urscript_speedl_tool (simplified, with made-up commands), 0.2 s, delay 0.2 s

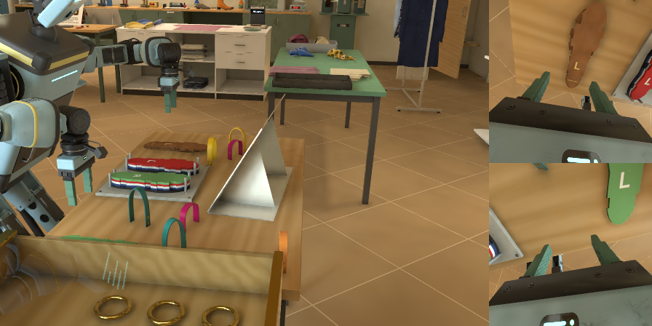R -431 558 1213, 1 100 1, -18 1 -98, 76. L -275 478 1854, -1 100 -1, -11 -1 -99, 76. Base. Camera 636, 1 35 93, 100 -2 0

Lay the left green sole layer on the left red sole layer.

right: speedl(in_tool([0.080, 0.165, -0.007, -0.01, 0.02, 0.13]), a=5)
right: rq_move(79)
left: speedl(in_tool([0.000, 0.000, 0.000, 0.00, 0.00, 0.00]), a=5)
left: rq_move(79)
set_base([0.000, 0.000, 0.00])
